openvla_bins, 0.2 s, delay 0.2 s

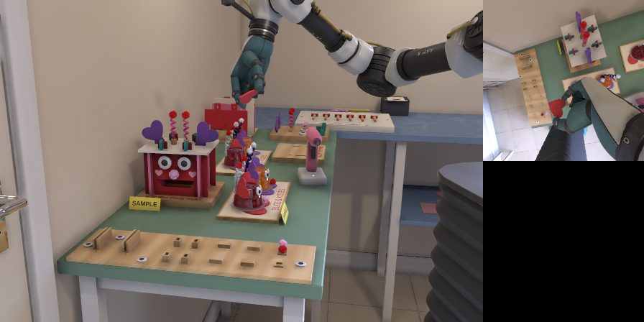R 18 -141 1098, 13 80 -59, -54 55 64, 27, tips 15 18 125, 15 76 126, 6 44 73, -9 40 65, -22 39 59. Base. Camera 434, 0 -96 -27

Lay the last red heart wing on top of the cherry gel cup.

128 133 170 146 158 127 65 128 128 128 128 128 128 128 128 128 128 128 128 128 128 128 128 128 128
